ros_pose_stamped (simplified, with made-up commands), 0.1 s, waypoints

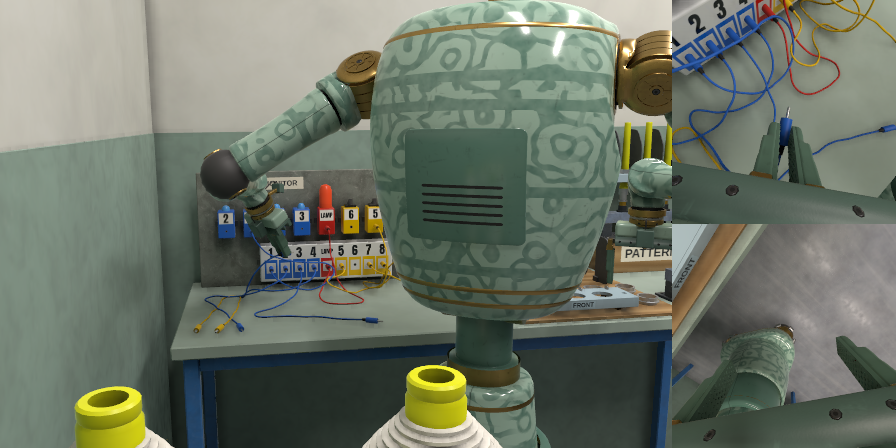R 362 -242 133, 0 0 -100, 0 -100 0, 110. L 246 562 150, 48 -15 -86, -30 -95 0, 11. Base. Camera -1039 -239 470, 88 45 -17, 45 -89 -1
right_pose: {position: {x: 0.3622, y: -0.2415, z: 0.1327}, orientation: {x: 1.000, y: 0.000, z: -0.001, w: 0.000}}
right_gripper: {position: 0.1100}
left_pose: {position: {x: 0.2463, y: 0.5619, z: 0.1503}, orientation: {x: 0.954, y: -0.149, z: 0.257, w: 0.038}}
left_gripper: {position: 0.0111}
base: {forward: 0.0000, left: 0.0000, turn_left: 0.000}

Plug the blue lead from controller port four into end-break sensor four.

right_pose: {position: {x: 0.3624, y: -0.2416, z: 0.1319}, orientation: {x: 1.000, y: 0.000, z: 0.000, w: 0.000}}
left_pose: {position: {x: 0.2954, y: 0.5978, z: 0.1703}, orientation: {x: 0.955, y: 0.142, z: 0.257, w: -0.042}}
left_gripper: {position: 0.0001}
base: {forward: 0.0003, left: 0.0002, turn_left: -0.001}
